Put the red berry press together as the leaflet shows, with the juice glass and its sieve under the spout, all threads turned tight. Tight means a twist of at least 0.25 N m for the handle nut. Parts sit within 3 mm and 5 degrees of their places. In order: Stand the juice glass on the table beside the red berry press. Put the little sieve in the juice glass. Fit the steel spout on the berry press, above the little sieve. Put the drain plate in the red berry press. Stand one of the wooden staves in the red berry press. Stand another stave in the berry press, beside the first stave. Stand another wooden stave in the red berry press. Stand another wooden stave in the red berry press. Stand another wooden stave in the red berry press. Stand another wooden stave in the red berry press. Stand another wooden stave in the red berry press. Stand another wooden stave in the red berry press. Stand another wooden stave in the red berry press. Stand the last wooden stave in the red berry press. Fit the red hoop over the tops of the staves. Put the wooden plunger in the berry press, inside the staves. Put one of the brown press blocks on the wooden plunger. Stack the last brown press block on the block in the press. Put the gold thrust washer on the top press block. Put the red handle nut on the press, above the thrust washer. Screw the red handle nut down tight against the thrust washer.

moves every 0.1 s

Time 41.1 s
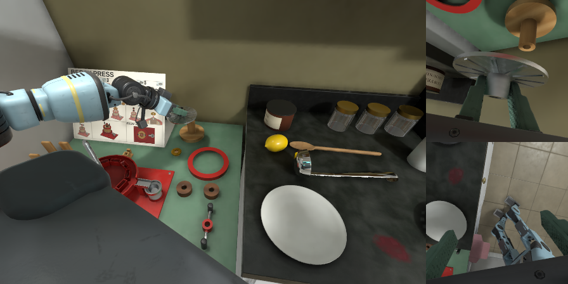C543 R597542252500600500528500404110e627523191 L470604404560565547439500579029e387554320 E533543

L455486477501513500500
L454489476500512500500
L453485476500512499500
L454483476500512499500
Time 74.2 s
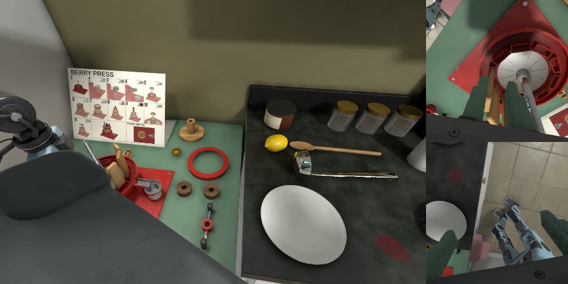C543 R597542251500600500528500404110e627523191 L407609332513599505464500593024e373505278 E533543

L453509487499513504500
L453510487499513504500
L453510487499513505500
L453511487499513505500
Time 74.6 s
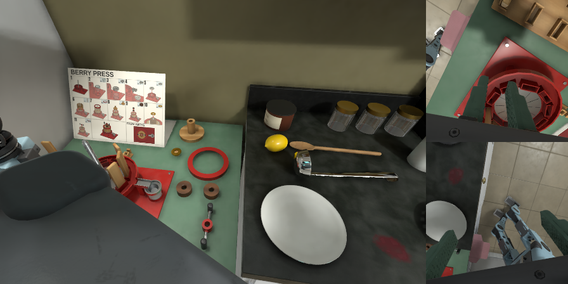C543 R597542251500600500528500404110e627523191 L386613326508600501483500599024e371505271 E533543

L453511487499513505500
L454510487500513505500
L459508489500512505500
L468507491500510504500
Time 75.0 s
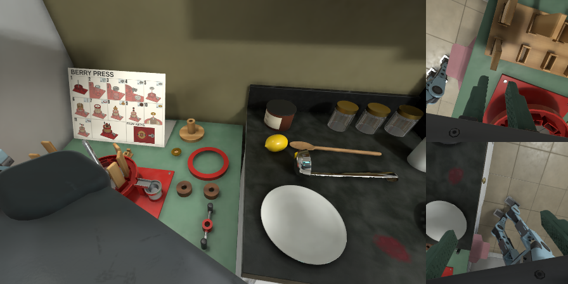C543 R597542251500600500528500404110e627523191 L367617321501600500502500600024e369508267 E533543

L480505494500506502500e496506494
L491502498
hold
hold
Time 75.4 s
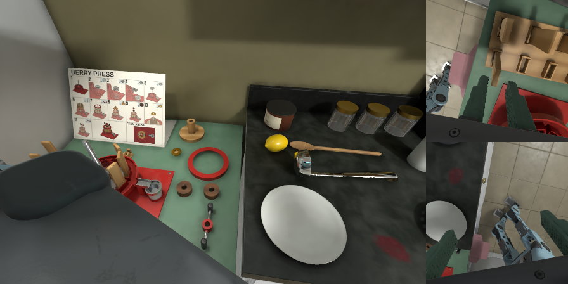C543 R597542252500600500528500404110e627523191 L364619320500600501505499600024e368510265 E533543

hold
hold
L499507499
L499515498499501500500
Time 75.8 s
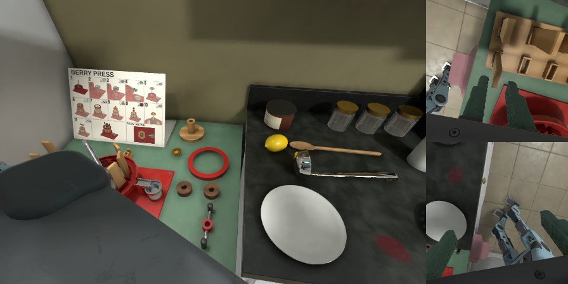C543 R597542252500600500528500404110e627523191 L363621320500600500505500600024e367510266 E533543

L499518499
L499516500
L499509501
hold
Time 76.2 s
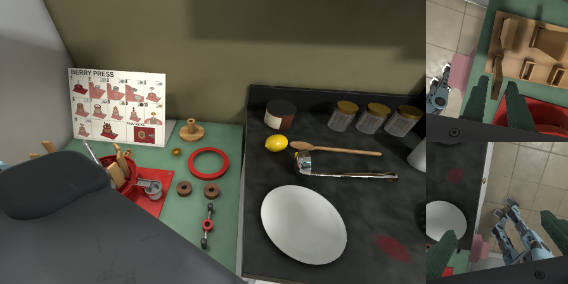C543 R597542251500600500528500404110e627523191 L363626320500600500506500600024e366513269 E533543

hold
L501500499500500500476
hold
L500500500
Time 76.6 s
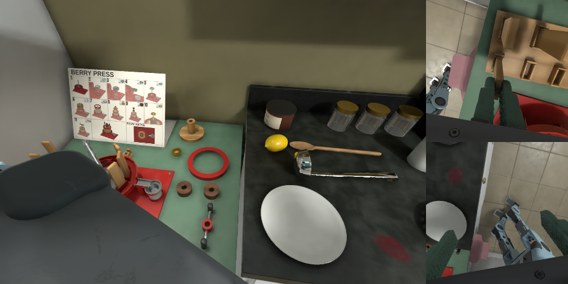C543 R597542252500600500528500404110e627523191 L363626320500600500506500600008e366513269 E533543

hold
hold
hold
L500487500
L502474502
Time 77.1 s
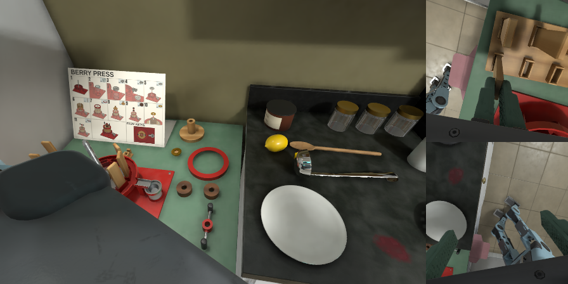C543 R597542251500600500528500404110e628523191 L363622320500600500506500600008e367512268 E533543

L512469511
L523470522500501500500
L530473529e504495509
L533476532500502500500
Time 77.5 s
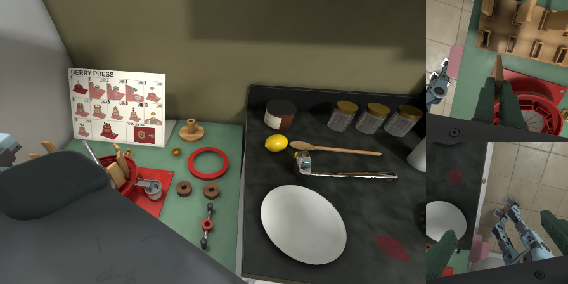C543 R597542251500600500528500404110e627523191 L374609330500600500507500600008e369507268 E533543

L534478533500502500500
L535479533500502500500
L536486534500502500500
L538494536500502500500
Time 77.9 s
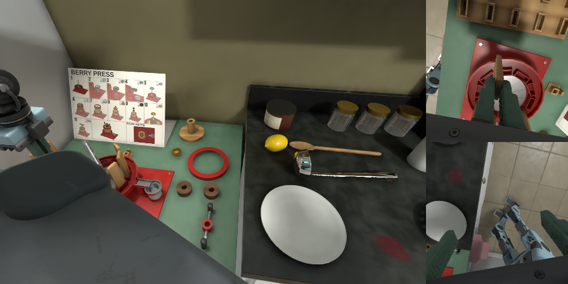C543 R597542251500600500528500404110e627523191 L390602345499600499511501599008e371508279 E533543

L538501537500502500500
L538505537500502499500
L537507536500502500500e502535536
L537507535501502500500
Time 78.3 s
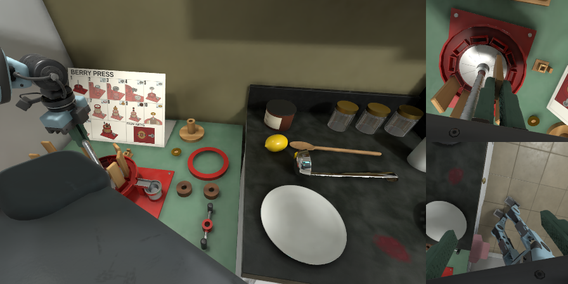C543 R597542251500600500528500404110e627522191 L407603360499600499514501599008e372520295 E533543

L532506529501502500500
L523504521
L512502511
hold
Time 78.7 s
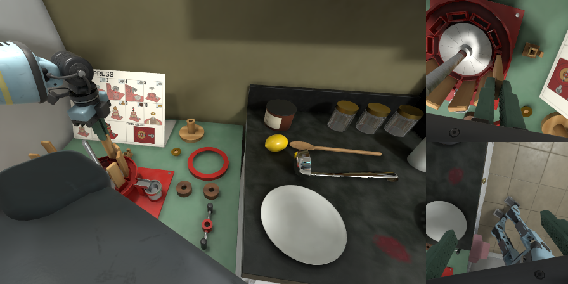C543 R597542251500600500528500404110e627522191 L415605368499600500515501599008e374534305 E533543

L500499500
hold
L500501500
L500503499
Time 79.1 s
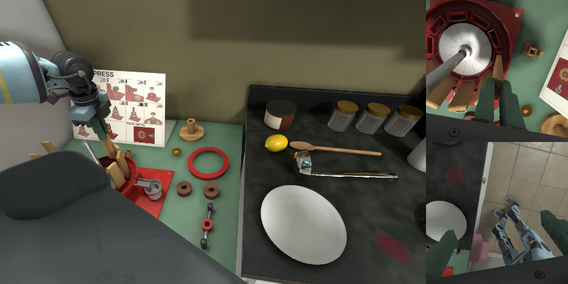C543 R597542251500600500528500404110e627522191 L415605368499600500515500599008e374534305 E533543

L500505499
L500509499
L500514499
L500515500
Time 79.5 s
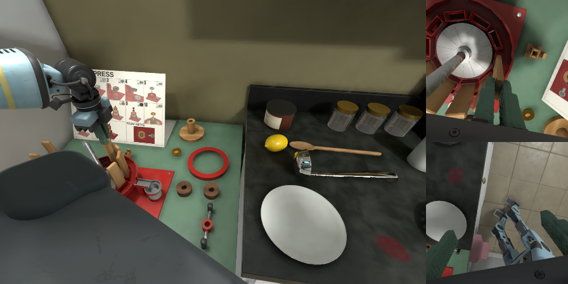C543 R597542251500600500528500404110e627523191 L415610368499600500515500599008e374535305 E533543

L500513500
L500508500
hold
hold
hold
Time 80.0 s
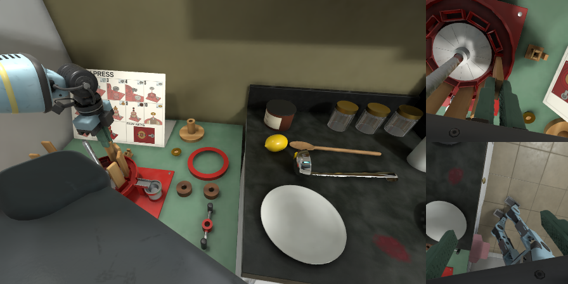C543 R597542251500600500528500404110e627523191 L415612368500600500515500599008e374536306 E533543

L500502500500500500516
hold
hold
hold
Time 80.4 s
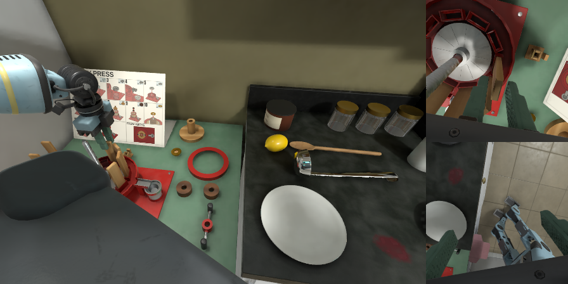C543 R597542251500600500528500404110e627523191 L415613368500600500515500599024e374536306 E533543

L500495500
L500487500
L492481498
L476477494500499500500
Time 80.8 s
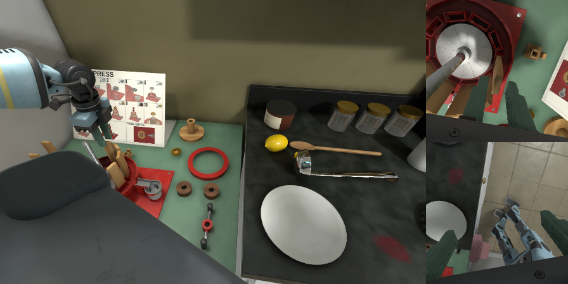C543 R597542251500600500528500404110e627522191 L414608367499600500515500599024e374533304 E533543

L462479491
L454486489500498500500
L451494488
L450499488500498500500
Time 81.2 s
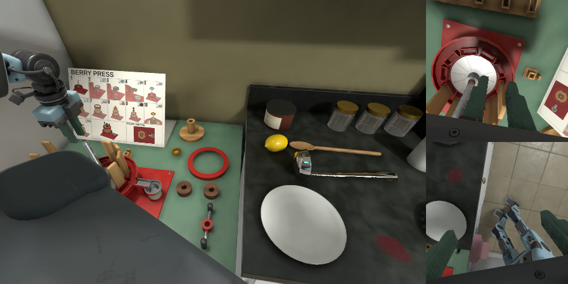C543 R597542251500600500528500404110e627523191 L395602363500600500513500599024e372519295 E533543

L451504488500498500500
L451508488500498500500
L451514488500498500500
L455519488500498500500
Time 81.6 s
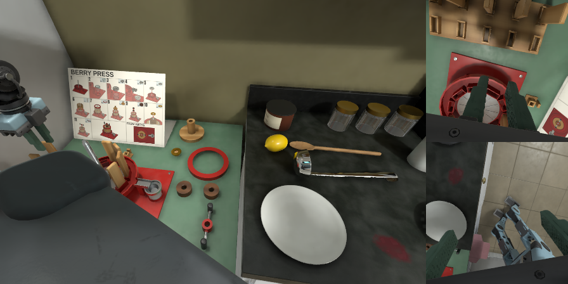C543 R597542251500600500528500404110e627523191 L373605358500600500510500600024e370517288 E533543

L456522489
L457524490500498501500
L461522490
L469517492500499500500
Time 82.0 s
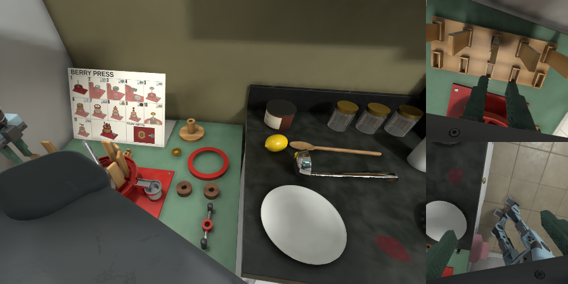C543 R597542251500600500528500404110e627523191 L355615353500600500507500600024e368521288 E533543

L480511495500499500500
L492505498
hold
hold
